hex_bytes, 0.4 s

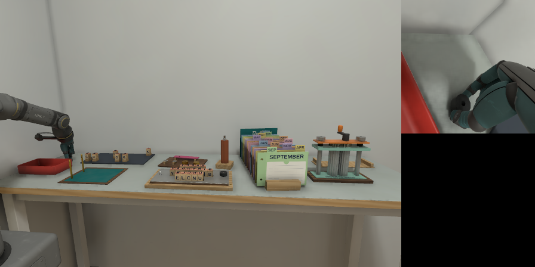R -592 278 930, 1 100 0, -27 0 96, 11, tips 13 22 104, 13 55 105, 5 36 59. Base. Camera 292, 0 18 98, 100 2 0

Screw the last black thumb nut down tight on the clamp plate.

8058037A4800800800FFF8008008008008008008018017E1800800800
